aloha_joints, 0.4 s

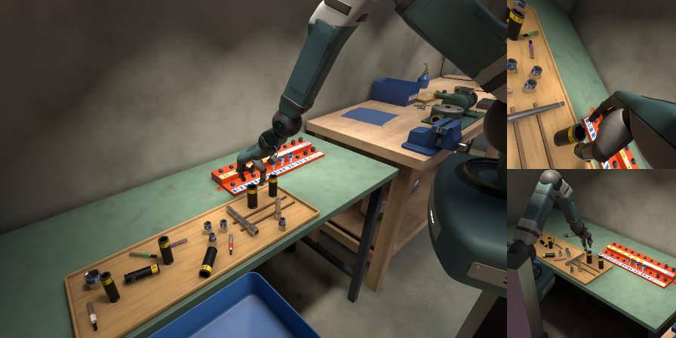R joints 8 42 114 -14 -14, 606 -65 109, 0 -14 -99, 100 6 -1, 29, tips 15 16 124, 15 77 126, 6 44 74. Torso joints 758. Base. Camera 239 556 554, 44 -75 -49, -87 -49 -3
[0.132, 0.735, 1.993, -0.243, -0.236, 0.30, 0.015, 0.016, 0.124, 0.015, 0.077, 0.126, 0.006, 0.044, 0.074, 0.758, 0.000, 0.000, 0.000]

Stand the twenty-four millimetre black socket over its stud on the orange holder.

[0.128, 0.750, 1.987, -0.254, -0.232, 0.31, 0.015, 0.016, 0.124, 0.015, 0.077, 0.126, 0.006, 0.044, 0.074, 0.758, 0.000, 0.000, 0.000]
